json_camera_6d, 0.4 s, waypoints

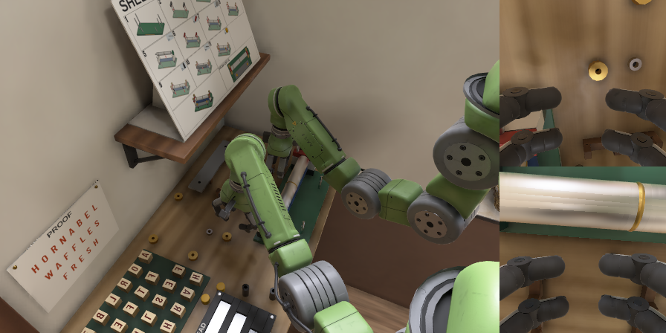R 86 9 1078, -2 70 71, -31 67 -67, 24, tips 18 -20 130, 18 20 130, -18 20 130, -18 -19 130. L -34 141 924, -10 67 74, -87 -42 26, 31, tips 18 24 131, 18 -24 131, -18 -24 131, -18 23 131. Base. Camera 1678, 2 -71 -71
{"right": {"position": [0.086, 0.009, 1.078], "rotation": [0.951, 0.235, -0.198, -0.307, 0.673, -0.673], "gripper": 0.024, "thumb": [0.018, -0.020, 0.130], "index": [0.018, 0.020, 0.130], "middle": [-0.018, 0.020, 0.130], "ring": [-0.018, -0.019, 0.130]}, "left": {"position": [-0.034, 0.141, 0.924], "rotation": [-0.483, 0.617, -0.621, -0.870, -0.419, 0.260], "gripper": 0.031, "thumb": [0.018, 0.024, 0.131], "index": [0.018, -0.024, 0.131], "middle": [-0.018, -0.024, 0.131], "ring": [-0.018, 0.023, 0.131]}, "base": [0.000, 0.000, 0.000]}

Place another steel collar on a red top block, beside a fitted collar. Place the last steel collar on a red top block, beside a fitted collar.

{"right": {"position": [0.041, 0.055, 1.099], "rotation": [0.647, 0.547, -0.531, -0.762, 0.446, -0.469], "gripper": 0.024, "thumb": [0.018, -0.020, 0.130], "index": [0.018, 0.020, 0.130], "middle": [-0.018, 0.021, 0.129], "ring": [-0.018, -0.019, 0.130]}, "left": {"position": [-0.095, 0.154, 0.980], "rotation": [0.043, 0.770, -0.636, -0.980, -0.092, -0.178], "gripper": 0.031, "thumb": [0.018, 0.023, 0.131], "index": [0.018, -0.023, 0.131], "middle": [-0.018, -0.023, 0.131], "ring": [-0.018, 0.023, 0.131]}, "base": [0.000, 0.000, 0.000]}
